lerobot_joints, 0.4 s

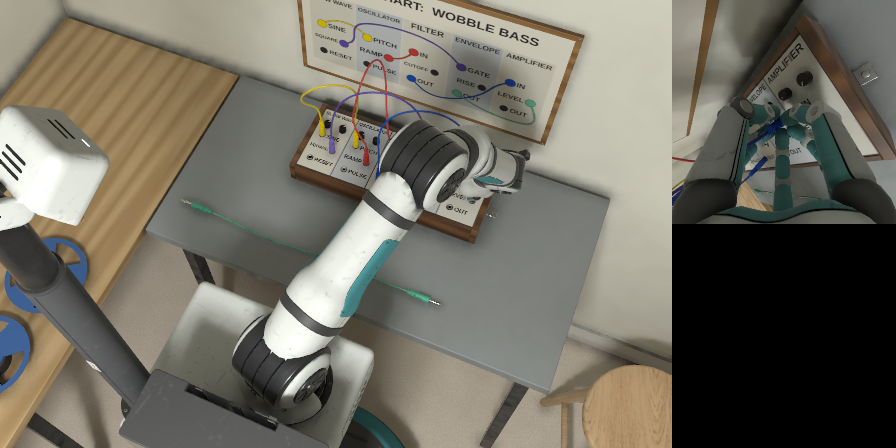R joints 20 50 96 -119 -33 -66, 681 -102 901, 40 37 -84, -92 19 -35, 13, tips 0 -21 145, 11 -7 141, 7 9 141, -8 8 141, -21 -3 145. Torso joints 767. Base. Camera -238 -257 2347, 43 22 -88, 41 -91 -3
{"j1.pos": 20.4, "j2.pos": 50.5, "j3.pos": 95.7, "j4.pos": -118.8, "j5.pos": -33.4, "j6.pos": -66.0, "grip.pos": 8, "thumb_x.pos": 0.0, "thumb_y.pos": -21.0, "thumb_z.pos": 145.4, "index_x.pos": 10.5, "index_y.pos": -6.6, "index_z.pos": 141.3, "middle_x.pos": 7.2, "middle_y.pos": 8.8, "middle_z.pos": 141.3, "ring_x.pos": -8.4, "ring_y.pos": 7.7, "ring_z.pos": 140.6, "little_x.pos": -20.8, "little_y.pos": -3.0, "little_z.pos": 145.2, "t1.pos": 766.8, "forward.pos": 0.0, "left.pos": 0.0, "turn_left.pos": 0.0}

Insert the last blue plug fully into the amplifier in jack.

{"j1.pos": 17.2, "j2.pos": 48.8, "j3.pos": 93.5, "j4.pos": -138.8, "j5.pos": -31.2, "j6.pos": -55.8, "grip.pos": 8, "thumb_x.pos": 0.0, "thumb_y.pos": -20.3, "thumb_z.pos": 145.0, "index_x.pos": 11.2, "index_y.pos": -6.7, "index_z.pos": 140.2, "middle_x.pos": 7.3, "middle_y.pos": 9.0, "middle_z.pos": 141.2, "ring_x.pos": -8.6, "ring_y.pos": 8.3, "ring_z.pos": 140.6, "little_x.pos": -20.7, "little_y.pos": -3.1, "little_z.pos": 144.3, "t1.pos": 766.8, "forward.pos": 0.0, "left.pos": 0.1, "turn_left.pos": 0.0}
